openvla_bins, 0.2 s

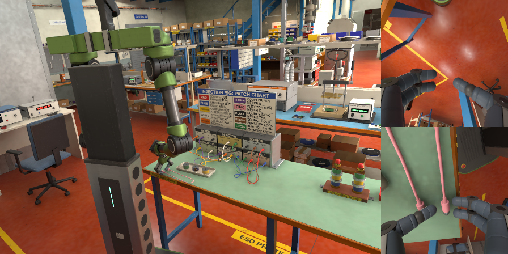R -179 294 1735, -12 86 50, -68 30 -67, 26, tips 0 -22 129, 12 21 131, -12 21 131. L -500 134 1888, 6 82 58, -99 11 -5, 27, tips 0 23 129, 12 -21 131, -12 -21 131. Base. Camera 838, -9 -94 -33

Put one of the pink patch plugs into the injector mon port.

128 129 129 128 128 128 53 128 128 128 128 128 128 128 128 128 128 128 128 128 128 128 54 128 128 128 128 128 128 128 128 128 128 128 128
